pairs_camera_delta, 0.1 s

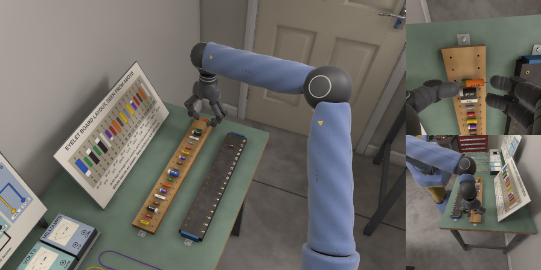R 4 -55 1431, -7 80 60, 87 35 -36, 42, tips 0 -33 159, 15 34 160, -15 30 159. Base. Camera 1945, 0 -67 -75

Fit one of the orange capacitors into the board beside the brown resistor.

position x=+35 y=+11 z=-27 rotation rx=-0.2 ry=+0.1 rz=-0.1 grip=-15 thumb thumb_x=+0 thumb_y=+4 thumb_z=-1 index index_x=+0 index_y=-4 index_z=-1 middle middle_x=+0 middle_y=+1 middle_z=+0 | base forward=+0 left=+0 turn_left=+0.0
